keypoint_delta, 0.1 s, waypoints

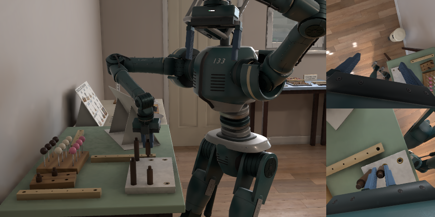R -72 472 1481, 4 96 27, 99 0 -14, 20. L 121 59 918, -11 98 -18, -88 -1 47, 110. Base. Camera 567, 0 21 98, 100 2 0

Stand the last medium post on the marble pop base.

R512508498507500499493500501 L500500500501501501500500500 B501500500
